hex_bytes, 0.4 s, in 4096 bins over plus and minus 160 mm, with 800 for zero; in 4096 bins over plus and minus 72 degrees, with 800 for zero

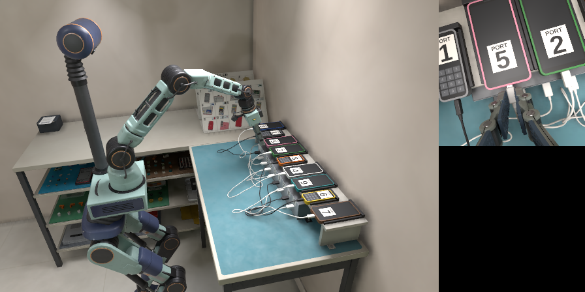R 178 739 1350, 33 94 6, 19 0 -98, 12. Base. Camera 871, -2 49 87, 100 4 0

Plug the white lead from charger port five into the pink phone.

868806822800800800FFF7FC800800
